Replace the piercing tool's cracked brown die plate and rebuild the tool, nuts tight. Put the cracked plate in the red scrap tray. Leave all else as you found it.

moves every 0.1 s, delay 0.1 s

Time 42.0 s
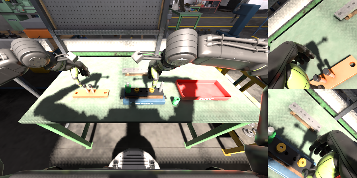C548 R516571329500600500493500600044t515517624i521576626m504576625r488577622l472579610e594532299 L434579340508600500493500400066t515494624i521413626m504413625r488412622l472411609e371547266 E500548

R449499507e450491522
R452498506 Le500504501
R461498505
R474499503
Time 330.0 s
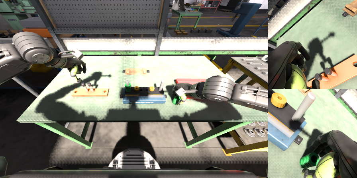C548 R559600321500600500492500600037t515521624i521573625m504573625r487573622l472577610e628551260 L434576340500600500499500400031t516484607i516421608m506457574r490459566l478461560e373547271 E500548

Rt500504500i500496500m500496500r500494500l500497500
Rt499504500i500496500m500496500r500495500l500497500
Rt499504500i500496500m500496500r500494500l500497500
Rt500504500i500496500m500496500r500494500l500496500
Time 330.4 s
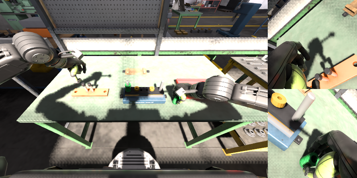C548 R559600321500600500492500600028t515525625i521569625m504568625r487567622l472574610e628551260 L434576340500600500499500400031t516484607i516421608m506457574r490459566l478461560e373547271 E500548

Rt500505500i500496500m500496500r500494500l500496500
Rt500499500i500496500m500501500r500494500l500496500
Rt500504499i500499500m500499500r500499500l500493500
Rt501511497i499497499m500497499
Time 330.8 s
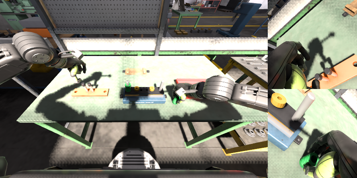C548 R559599321500600501492499600026t515525625i521566626m504567625r487560622l472568610e629551260 L434576340500600500499500400031t516484607i516421608m506457574r490459566l478461560e373547271 E500548

Rt502517495i499494498m500496498
Rt501513497i500495499m500496499
Ri500493498l500499500
Rt500510498m500495499
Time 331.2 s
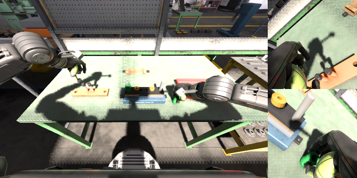C548 R559600321500600501492499600023t515529624i521567625m504567626r487562622l472564610e628551260 L434576340500600500499500400031t516484607i516421608m506457574r490459566l478461560e373547271 E500548

Rr500499500
hold
R500494499
R500484499t501512497
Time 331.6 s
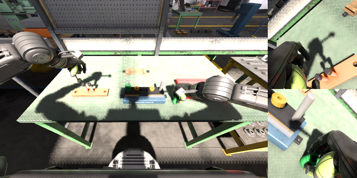C548 R559599321500600500492500600023t515528624i521566625m504567626r487561622l472563610e628550260 L434576340500600500499500400031t516484607i516421608m506457574r490459566l478461560e373547271 E500548

R499471500e499487501
R499457501
R497448501t501514496i499493498m501495498
R495446501t501516496i499492498
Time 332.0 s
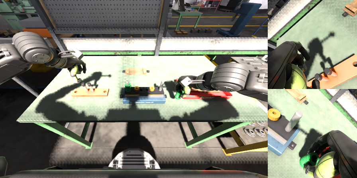C548 R558582321500600501492499600023t515528624i521566625m504567626r487561622l472563610e628544261 L434576340500600500499500400031t516484607i516421608m506457574r490459566l478461560e373547271 E500548

R489448505t501516495i499491498m501494498
R480452509
R469465514e476473534
R459482519
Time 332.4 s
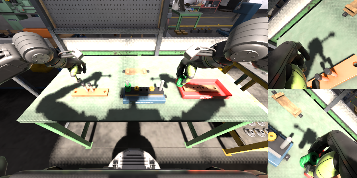C548 R550563325500600500492500600023t515529624i521567625m504567626r487561622l472563610e620534272 L434576340500600500500500400031t516484607i516421608m506457574r490459566l478461560e373547271 E500548

R460496518
R470505512
R484506506
R495503501
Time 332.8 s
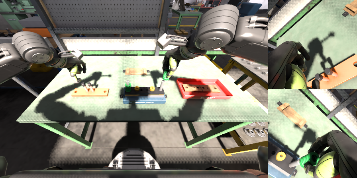C548 R537563331501600500492500600023t515529624i521567625m504567626r487561622l472563610e611530284 L434576340500600500499500400031t516484607i516421608m506457574r490459566l478461560e374547271 E500548

R500500499500500501500
R501499499
hold
R501500499
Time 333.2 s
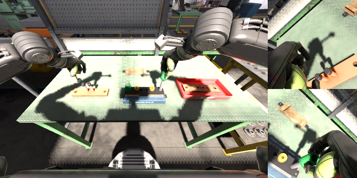C548 R536563332500600500492500600023t515529624i521567625m504567626r487561622l472563610e611530284 L434576340500600500500500400031t516484607i516421608m506457574r490459566l478461560e373547271 E500548

R501502499
R501504499
R501504499
R501504498
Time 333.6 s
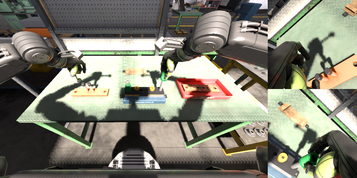C548 R536565332500600500492500600023t515529624i521567625m504567626r487561622l472563610e611531284 L434576340500600500499500400031t516484607i516421608m506457574r490459566l478461560e373547271 E500548

R501504498
R501504499t500515496i500490497
R500504499
R500504499
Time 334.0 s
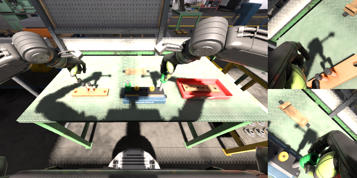C548 R537568331500600500492500600023t515529624i521566625m504567626r487561622l472563610e611532284 L434576340500600500499500400031t516484607i516421608m506457574r490459566l478461560e373547271 E500548

R500504499
R501503499
hold
hold
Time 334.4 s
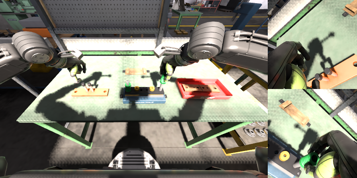C548 R537569331500600500492500600023t514529624i522566625m504567626r487561622l472563610e612533284 L434576340500600500499500400031t516484607i516421608m506457574r490459566l478461560e373547271 E500548

hold
R500507499
R500516499
R501520499e502507500
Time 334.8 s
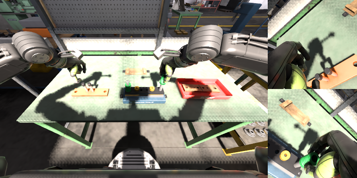C548 R536573332500600500492500600023t514528624i522566625m504567626r487561622l472563610e612535285 L434576340500600500499500400031t516484607i516421608m506457574r490459566l478461560e373547271 E500548

R501521499e502507500
R501520499e503508500
R501518499
R501510499
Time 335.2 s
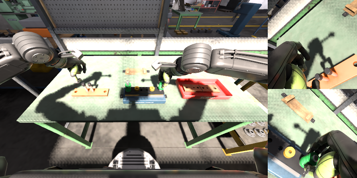C548 R537582332500600500492500600023t514528624i522566625m504567625r487561622l472563610e613538285 L434576340500600500499500400031t516484607i516421608m506457574r490459566l478461560e373547271 E500548

Rt502516496
R501499499
hold
hold
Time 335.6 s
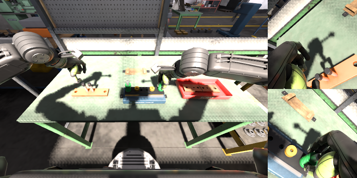C548 R537583332500600500492500600023t515528624i522566625m504566625r487561622l472563610e613539285 L434576340500600500499500400031t516484607i516421608m506457574r490459566l478461560e373547271 E500548

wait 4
R501500499
R501502499
R501504499
R501504499
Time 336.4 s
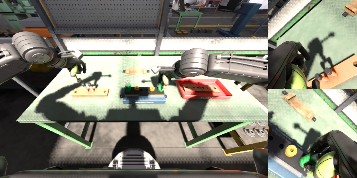C548 R537584331500600500492500600023t515528624i522566625m504566625r487561622l472563610e613539285 L434576340500600500499500400031t516484607i516421608m506457574r490459566l478461560e373547271 E500548

R501504499
R501499499
hold
hold
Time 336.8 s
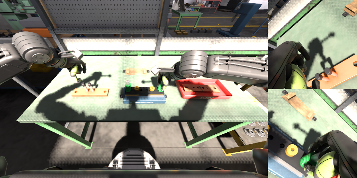C548 R537584332500600500492500600023t515528625i522566625m504566625r487561622l472563610e613539285 L434576340500600500500500400031t516484607i516421608m506457574r490459566l478461560e373547271 E500548

hold
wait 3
Lt500501501i500499502m500500501
Lt501505509i500493511m499499514r500500504l501500502
Lt503514515i502483516m498486535r499498527l502504514
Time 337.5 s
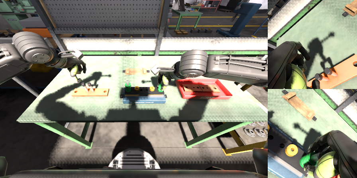C548 R537584332500600500492500600023t515528625i522566625m504566625r487561622l472563610e613539285 L434576340500600500499500400033t516486610i516418612m506457578r490460567l478461560e373547271 E500548

Lt501522514i503478512m498455546r497471551l499488540
Lt498522507i505483505m499446534r496442549l494455545
Lt499514501m500453515r499443526l492433525
Lt498506499i502498500m500476502r500466505l492447502
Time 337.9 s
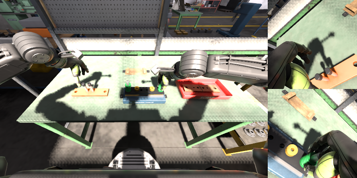C548 R537584332500600500492500600023t515528625i522566625m504566625r487561622l472563610e613539285 L434576340500600500499500400096t516511623i520395624m504404626r487410624l474421610e373547271 E500548

Lm500490500r501483498l499476493
Rt501515496i499492498 Lt499498500i500501500m500499499r500494499l500496498
Rt500507498i499496499m500497499 L501501498500501499500t499488501i500511501m500511499r500509499l501510504
R501500499t500499500i500501500m500501500 L501504498500502497500t500487501i500515501r500510499l500505502
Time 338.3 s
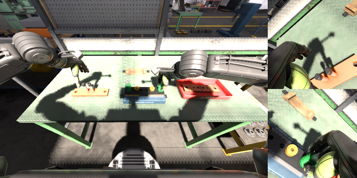C548 R537584332500600500492500600023t515528625i521566625m504566625r487561622l472563610e613539285 L434576340501600500499500400094t515508624i521399625m504398625r487399622l472402606e373547271 E500548

Rt500498500i500502500m500503500r500503500l500503500 L500505498500503496500m500512500r500510499l500505502
Rt500496500i500504500m500505500r500505500l500505500 L500506497500503495500t500494500i500504499m500506500l500501500
R501499499t500489500i500511500m500510500r500515500l499516500 L501504498500502496500t500496500i500501500m500501500r500504500
R501498499m500507500l500512500 Lt500490500i500504500m500502500
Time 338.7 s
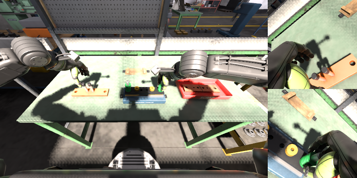C548 R537585332500600500492500600034t515523625i521572625m504572625r487567622l472570610e613540285 L434579339507600500495500400072t515497624i521410625m504409625r488409621l473412609e371549267 E500548

R500491499t500494500i500505500r500510500l501509499 Lt500499500i500501500
R500481499501501500500
R503469499501502500500t500501500 Ll499496499
R508460499500502500500
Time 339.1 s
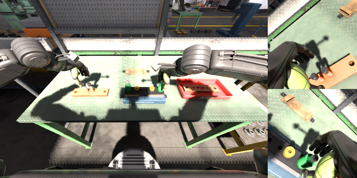C548 R537577332500600501494499600045t515517625i522577625m504576625r487577622l473579609e613537284 L434579339507600499495500400069t515495624i521411625m504411625r488410621l473412609e371549267 E500548

R522465499500502500500
R540480499500502500500
R551491499500502500500e528509463
R554494498e526510460
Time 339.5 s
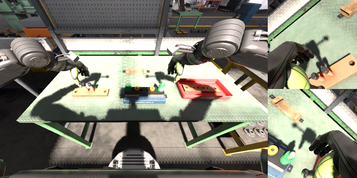C548 R552567331500600501497499600044t515517625i522577625m504576625r487577622l473579609e621536273 L434579339507600500495500400070t515496624i521411625m504411625r488410621l472408608e371549267 E500548

R553494498500502500500
R552494499500502500500
R551494499500502499500
R550494499500502499500
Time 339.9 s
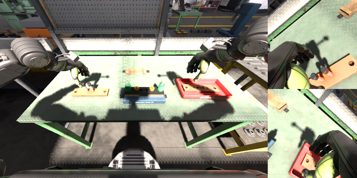C548 R574565331500600501499499600044t515517625i522577625m504576625r487577622l473579609e629542257 L434579339507600500495500400070t515496624i521411625m504411625r488410621l472408608e371549267 E500548

R543494499500502500500
R532496499
R518497499500501499500
R507498500
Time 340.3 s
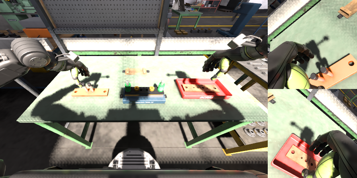C548 R589563331500600501501499600044t515517625i522577625m504576625r487577622l473579609e631545250 L434579339507600500495500400070t515496624i521411625m504411625r488410621l472408608e371549267 E500548

hold
hold
hold
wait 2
R498499499 L499500499
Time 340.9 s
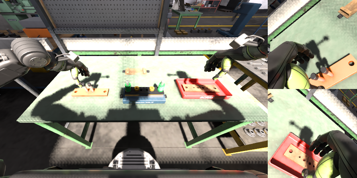C548 R589563331500600501502499600044t515517625i522577625m504576625r487577622l473579609e631545250 L434579339507600500495500400070t515496624i521411625m504411625r488410621l472408608e371549267 E500548

hold
hold
L499500499500501500500t500498500i500502500m500501500r500502500l500501500
L499507499500503500500t500495500i500503500l500502501
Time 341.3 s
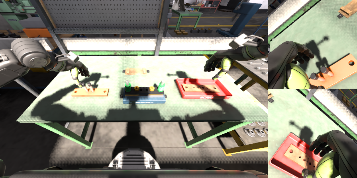C548 R589563331500600501502499600044t515517625i522577625m504576625r487577622l473579609e631545250 L434579339507600499494500400069t515495624i521411625m504411625r488411621l472409609e371549267 E500548

L498516499500504500500t500498500i500501500m500502500
L498526499
L499533500501501500500m500501500
L500534500
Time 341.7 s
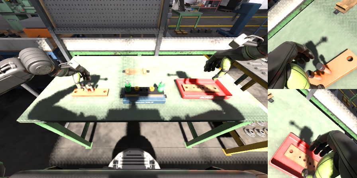C548 R589563331500600501502499600044t515517625i522577625m504576625r487577622l473579609e631545250 L433590339507600499490500400065t515493624i521413625m504413625r488412621l472410609e370552265 E500548

L500531499
L499524499
L499517499500500500500
L500508499
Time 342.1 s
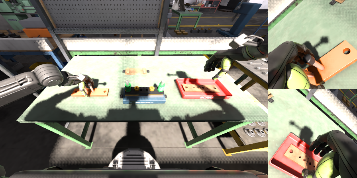C548 R589563331500600501502499600044t515517625i522577625m504576625r487577622l473579609e631545250 L433601339507600500490500400066t515493624i521413625m504413625r488412621l472410609e370555264 E500548

L500502499
hold
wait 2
L500501500
L500503500
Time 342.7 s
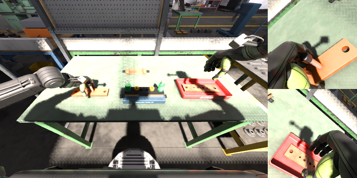C548 R589563331500600501502499600044t515517625i522577625m504576625r487577622l473579609e631545250 L433602339507600500490500400066t515493624i521413625m504413625r488412621l472410609e370555264 E500548

L500504500
L500503500
L500503499
L500504499
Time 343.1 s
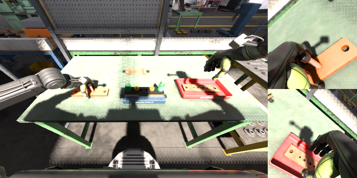C548 R589563331500600501502499600044t515517625i522577625m504576625r487577622l473579609e631545250 L433604339507600500490500400066t515493624i521413625m504413625r488412621l472410609e370556264 E500548

L499504500
L499503500
hold
L500499499
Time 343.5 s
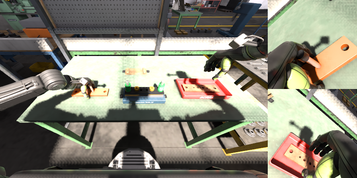C548 R589563331500600501502499600044t515517625i522577625m504576625r487577622l473579609e631545250 L433605340507600500490501400065t515493624i521413625m504414625r488412621l472410609e370556264 E500548

Lm499499501
Lm499499501
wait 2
Lm500499500
L499500499t500494500i500506500m500505500r500505500l500504500
hold
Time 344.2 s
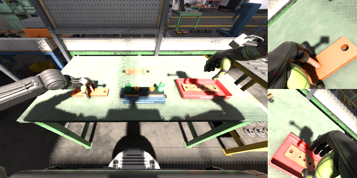C548 R589563331500600501502499600044t515517625i522577625m504576625r487577622l473579609e631545250 L433605340507600500490501400065t515493624i521413625m504413625r488412621l472411609e370556264 E500548

Li500506500r500505500l500504500
Lt500496500i500501500m500505500r500505500l500504500
Lt500496500m500505500r500505500l500505500
Lt500496500m500505500r500505500l500504500
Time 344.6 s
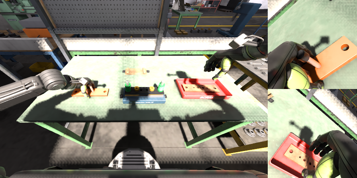C548 R589563331500600501502499600044t515517625i522577625m504576625r487577622l473579609e631545250 L433605340507600500490501400054t515487624i521417625m504418625r488419621l472417609e370556264 E500548

Lt500496500m501500500r500505500l500504500
Lt500489499i500506500m500503499r500501500l500502500
Lt501473494i500515498m500508498r500503500
Lt503460487i500522496m500512497r500505499
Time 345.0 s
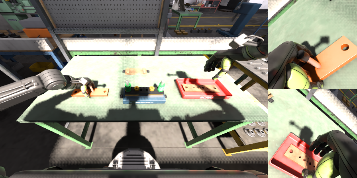C548 R589563331500600501502499600044t515517625i522577625m504576625r487577622l473579609e631545250 L433605339507600500490500400048t516483624i521419625m504420625r487421622l472422609e370556264 E500548

Lt503460486i500522496m501512497r500506499
Lt503459486i500524496m501514497l500502500
hold
Ll500502500
Lr501506499
L500497500
L500489500
L500481500
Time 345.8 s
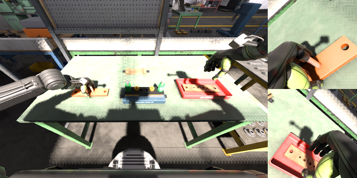C548 R589563331500600501502499600044t515517625i522577625m504576625r487577622l473579609e631545250 L433604339507600499490500400048t516482624i521419625m504420625r488421621l472424609e370556264 E500548

L500475500
L500474499
L500474499
L501474500
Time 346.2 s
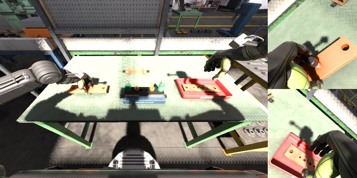C548 R589563331500600501502499600044t515517625i522577625m504576625r487577622l473579609e631545250 L433594339507600500490500400048t516482624i521419625m504420625r488422621l472424609e370554264 E500548

L503472500
L508467499
L518459498500500500500
L526453497
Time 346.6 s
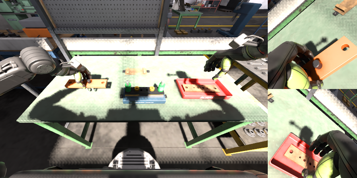C548 R589563331500600501502499600044t515517625i522577625m504576625r487577622l473579609e631545250 L437581339507600499490500400048t516483624i521419625m504420625r488422621l472424609e372551269 E500548

L529452497e515481528
L530453497e518477528
L533456496e521477529
L537462496e525477530
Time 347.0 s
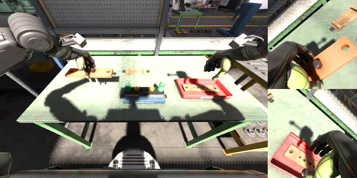C548 R589563331500600501502499600044t515517625i522577625m504576625r487577622l473579609e631545250 L450562338507600499490500400048t516483624i521419625m504420625r488422621l472424609e380542281 E500548

L544474496e528479530
L548485495500501500500e532483530
L551493495e535487530
L552496495e538486528
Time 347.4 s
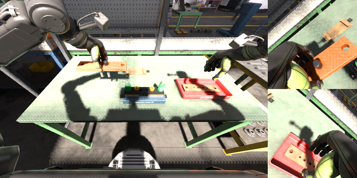C548 R589563331500600501502499600044t515517625i522577625m504576625r487577622l473579609e631545250 L471555336507600499489499401048t516483624i521419625m504420625r488422621l472424609e394534295 E500548

L552497494e541485525
L552497494e543488523
L551497494e543488519
L551497495501500499500
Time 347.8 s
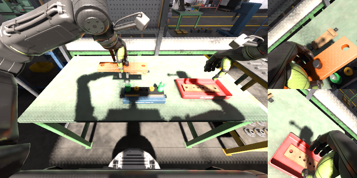C548 R589563331500600501502499600044t515517625i522577625m504576625r487577622l473579609e630545249 L494555333506600499489499401048t516483624i521419625m504420625r488422621l472424609e413528304 E500548

L551497495
L544501494500501499500
L529510496
L514519497
